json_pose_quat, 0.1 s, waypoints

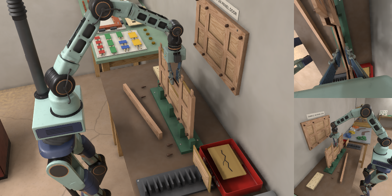R 573 86 1030, 0 -2 -100, 100 6 0, 18. Base. Camera 199 -1180 1953, 14 77 -62, 98 -21 -5
{"arm": {"position": [0.573, 0.086, 1.030], "rotation": [0.009, 0.686, 0.728, -0.007], "gripper": 0.018}, "base": [0.000, 0.000, 0.000]}

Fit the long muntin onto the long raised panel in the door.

{"arm": {"position": [0.573, 0.086, 1.010], "rotation": [0.006, 0.686, 0.728, -0.008], "gripper": 0.000}, "base": [0.000, 0.001, 0.000]}
